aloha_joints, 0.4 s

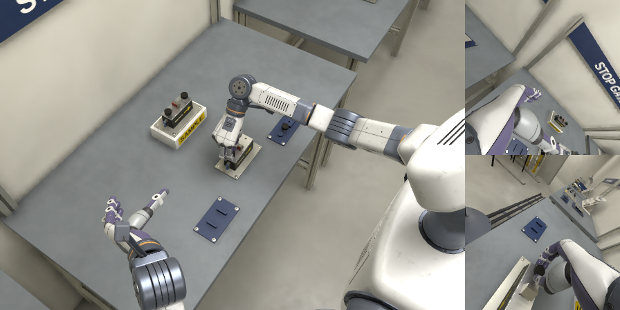R joints 46 24 -27 56 72 -93 -87, 604 -229 82, 0 -1 -100, -10 100 -1, 17, tips 14 31 124, 23 62 125, 6 62 125, -10 43 56, -22 42 51. L joints 35 41 -7 127 54 -78 114, 553 181 443, 40 -88 -25, -79 -47 39, 96, tips 15 12 123, 21 -106 124, 4 -106 125, -13 -107 122, -28 -104 102. Torso joints 834. Camera 168 422 1175, 32 -48 -82, -84 -55 0
[0.611, 0.719, -0.124, 2.222, 0.947, -1.368, 1.981, 1.00, 0.015, 0.012, 0.123, 0.021, -0.106, 0.124, 0.004, -0.106, 0.125, -0.013, -0.107, 0.122, -0.028, -0.104, 0.102, 0.807, 0.415, -0.463, 0.973, 1.251, -1.622, -1.513, 0.17, 0.014, 0.031, 0.124, 0.023, 0.062, 0.125, 0.006, 0.062, 0.125, -0.010, 0.043, 0.056, -0.022, 0.042, 0.051, 0.834]

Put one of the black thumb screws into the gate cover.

[0.613, 0.718, -0.125, 2.220, 0.947, -1.368, 1.981, 1.00, 0.015, 0.012, 0.123, 0.021, -0.106, 0.124, 0.004, -0.106, 0.125, -0.013, -0.107, 0.122, -0.028, -0.104, 0.102, 0.495, 0.473, -0.316, 1.468, 0.899, -1.259, -0.544, 0.02, 0.015, 0.046, 0.119, 0.022, 0.056, 0.123, 0.006, 0.053, 0.121, -0.010, 0.042, 0.056, -0.021, 0.041, 0.051, 0.834]
